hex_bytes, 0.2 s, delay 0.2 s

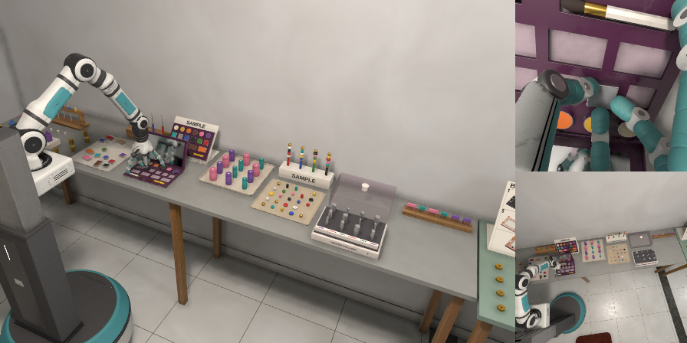R -536 1186 1836, 0 100 0, -39 0 92, 19, tips 0 -17 146, 89 -29 145, 10 14 147, -11 14 146, -90 -29 145. Base. Camera 1219, 2 55 84, 100 -4 0

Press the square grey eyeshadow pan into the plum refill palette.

80B7F7808800800800F90800800800800800800800800800800800800800800800800800800
